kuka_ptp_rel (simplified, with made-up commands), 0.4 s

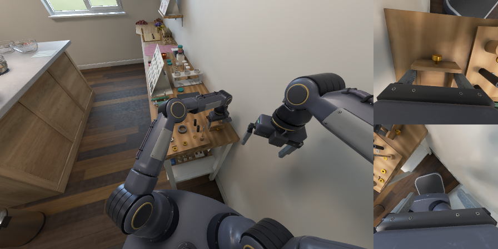R joints -35 -3 -9 104 -18 89 38, 321 -180 281, -1 0 -100, -17 -98 0, 110. L joints -15 73 25 47 -44 77 -110, 604 -39 24, -1 0 -100, -49 87 0, 88. Torso joints 497. Base. Camera 48 18 657, 63 16 -76, 24 -97 0

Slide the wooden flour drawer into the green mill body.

L: PTP_REL {A1 -0.68, A2 -3.94, A3 0.58, A4 -0.86, A5 1.39, A6 4.61, A7 1.85}
L: GRIP(80.7)
